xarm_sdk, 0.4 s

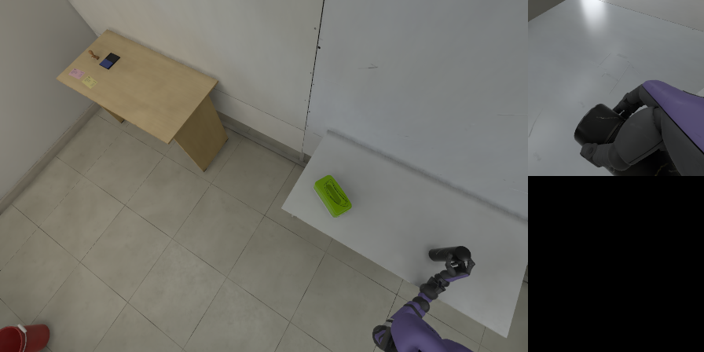R -120 -473 193, 47 -77 43, -88 -38 28, 55, tips 35 7 122, 21 78 123, 5 75 121, -7 29 63, -18 31 57. Base. Camera 550 -22 1440, 25 -25 -94, -85 -52 -8
arm.set_servo_cartesian([-120.1, -473.1, 192.8, 33.2, -59.3, 83.8])
arm.set_gripper_position(498)
arm.move_thumb(34.9, 7.0, 122.4)
arm.move_index(20.9, 78.5, 122.9)
arm.move_middle(5.4, 74.6, 120.8)
arm.move_ring(-7.4, 29.2, 62.9)
arm.move_little(-17.6, 31.0, 57.0)
base.move(0.0, 0.0, 0.0)

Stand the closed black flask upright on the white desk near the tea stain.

arm.set_servo_cartesian([-120.9, -471.2, 192.8, 33.0, -59.5, 84.0])
arm.set_gripper_position(360)
arm.move_thumb(27.9, 46.0, 113.4)
arm.move_index(19.9, 52.5, 117.9)
arm.move_middle(5.4, 58.0, 114.5)
arm.move_ring(-7.9, 29.3, 62.6)
arm.move_little(-16.3, 31.3, 57.1)
base.move(-0.1, 0.0, 0.0)
